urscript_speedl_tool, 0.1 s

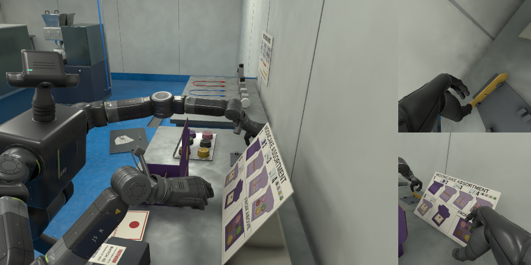R -1 484 616, 23 85 47, 94 -31 11, 48, tips 15 4 125, 15 90 126, 6 44 74, -10 41 66, -21 39 60. L 258 590 1148, 3 94 34, -100 0 9, 18, tips 15 -30 124, 23 -63 125, 6 -63 126, -10 -41 66, -21 -39 60. Base. Camera 656, 1 42 91, 100 -2 0

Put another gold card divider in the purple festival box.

speedl(in_tool([0.000, 0.000, 0.000, 0.00, 0.00, 0.00]), a=5) # right
rq_move(127) # right
set_thumb([0.000, 0.000, 0.000]) # right
set_index([0.000, 0.000, 0.000]) # right
set_middle([0.000, 0.000, 0.000]) # right
set_ring([0.000, 0.000, 0.000]) # right
set_little([0.000, 0.000, 0.000]) # right
speedl(in_tool([0.027, 0.001, 0.064, -0.01, 0.00, -0.04]), a=5) # left
rq_move(209) # left
set_thumb([0.000, 0.000, 0.000]) # left
set_index([0.000, 0.000, 0.000]) # left
set_middle([0.000, 0.000, 0.000]) # left
set_ring([0.000, 0.000, 0.000]) # left
set_little([0.000, 0.000, 0.000]) # left
set_base([0.000, 0.000, 0.00])
